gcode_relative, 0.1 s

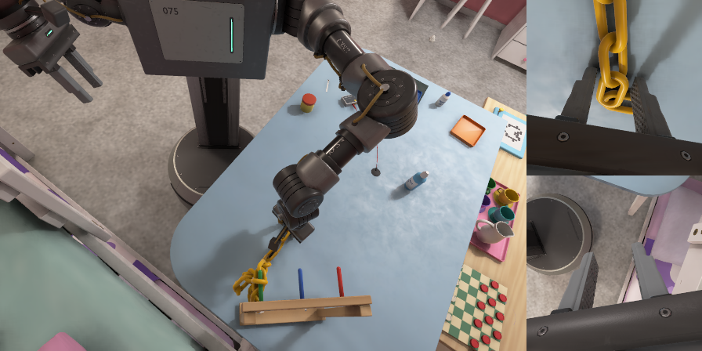R 368 -194 360, 16 37 -91, 99 -12 12, 36. L 547 248 13, -8 10 -99, -78 -62 0, 36. Base. Camera 774 89 793, -45 10 -89, 4 99 9

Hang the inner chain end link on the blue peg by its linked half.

T2 G91 G1 X0.0 Y0.3 Z0.0 A0.0 B0.0 C0.0 S0.2
